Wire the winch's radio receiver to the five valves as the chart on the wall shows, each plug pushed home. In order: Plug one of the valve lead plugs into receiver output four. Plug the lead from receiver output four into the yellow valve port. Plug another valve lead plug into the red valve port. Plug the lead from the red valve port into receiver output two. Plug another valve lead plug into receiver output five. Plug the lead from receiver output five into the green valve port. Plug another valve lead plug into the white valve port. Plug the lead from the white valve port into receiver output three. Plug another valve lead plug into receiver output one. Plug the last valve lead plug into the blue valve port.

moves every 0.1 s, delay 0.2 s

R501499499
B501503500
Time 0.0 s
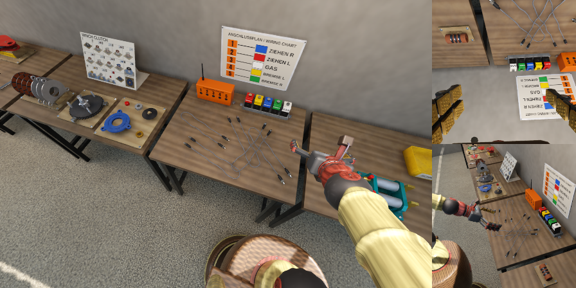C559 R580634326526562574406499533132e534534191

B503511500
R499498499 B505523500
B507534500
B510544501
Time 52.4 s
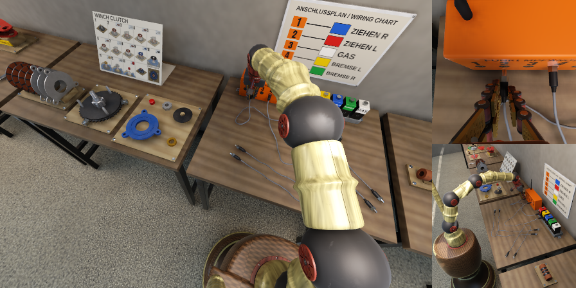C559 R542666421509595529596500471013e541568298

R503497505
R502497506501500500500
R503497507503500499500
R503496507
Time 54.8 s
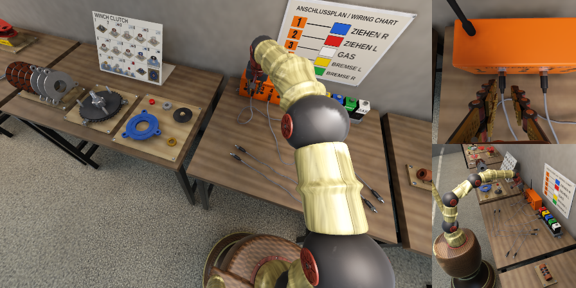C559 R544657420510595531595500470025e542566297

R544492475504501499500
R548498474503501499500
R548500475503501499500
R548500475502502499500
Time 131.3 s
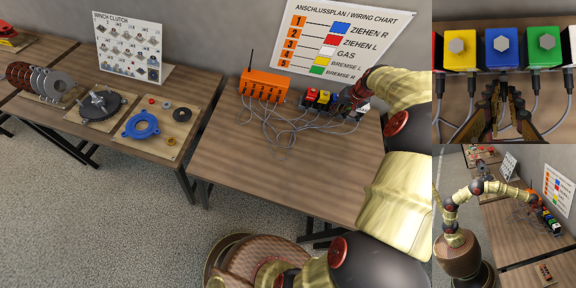C559 R634665391509595529594501467012e580557285

R503495509504500498500
R504495511
R504494511
R504494510504500499500
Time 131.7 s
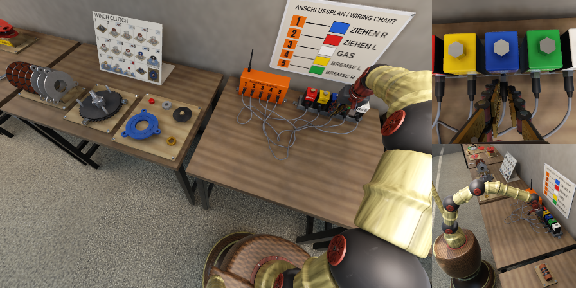C559 R635665393510595530594500467012e580558287

R502495507504500499500
hold
R502495506
R501496502502500499500
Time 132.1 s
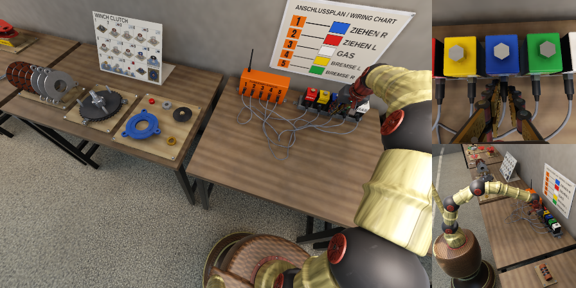C559 R635665394510595530594501467012e581559288

R499498498500500500512
hold
R499498498
hold
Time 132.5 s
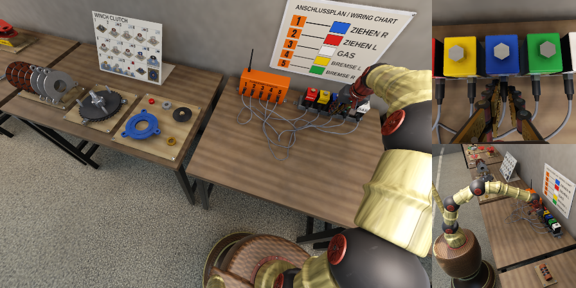C559 R635665392510595530594501467012e580558286

R499498498
hold
hold
hold
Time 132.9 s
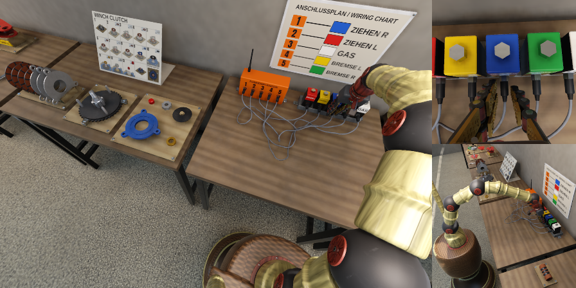C559 R635665392510595530594501467025e580558286

R500498498500500500535
R499494497
R498488495
R497478490
R495469485
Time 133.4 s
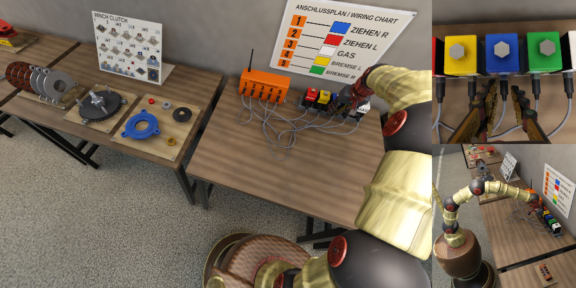C559 R634664391510595530594501467025e579557285

R492462476501500500500
R489462468502500500500
R488466464503500499500
R488472464503500499500
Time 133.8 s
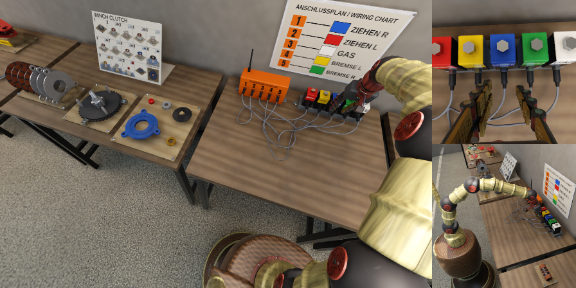C559 R632653385510595531594501467047e576550277

R490479469503500499500
R492484476504500499500
R495489484503500499500
R497493490
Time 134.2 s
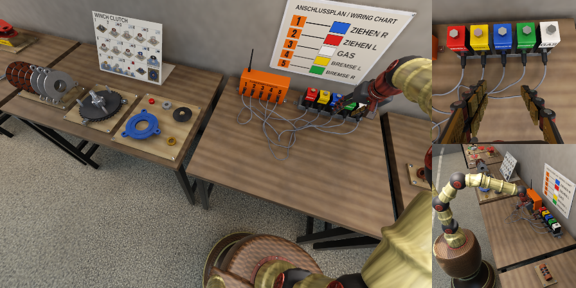C559 R628640372512592536594501467060e568540261

R499496495500500500500
hold
hold
hold
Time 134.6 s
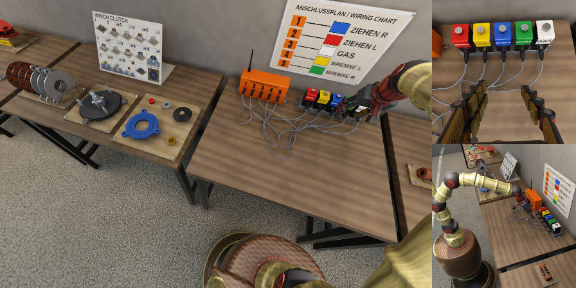C559 R626637367513591539594501467060e565538255

hold
hold
hold
hold
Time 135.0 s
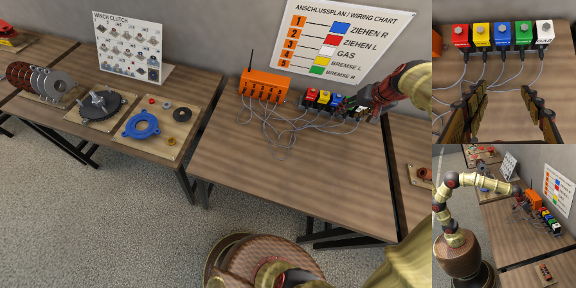C559 R626637367513591539594501467060e565538255

hold
hold
hold
hold
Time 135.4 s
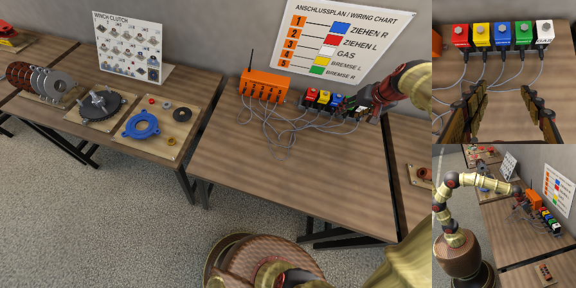C559 R626637367513591539594501467060e565538255

done
